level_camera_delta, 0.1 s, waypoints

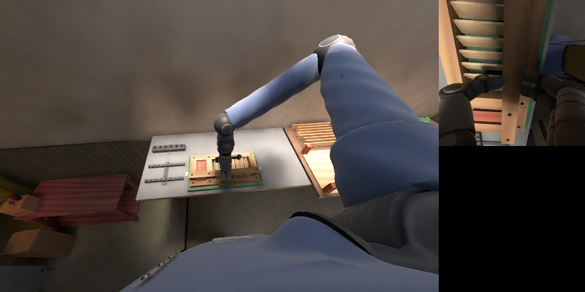R 28 760 421, 0 100 1, 9 1 -100, 29, tips 0 -26 159, 15 25 160, -15 25 160. Base. Head -15 50. Camera 836, 0 77 63, 100 0 0

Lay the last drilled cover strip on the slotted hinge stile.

R507510467499500499485t500510495i500492497m500492497 B500500500 E502501
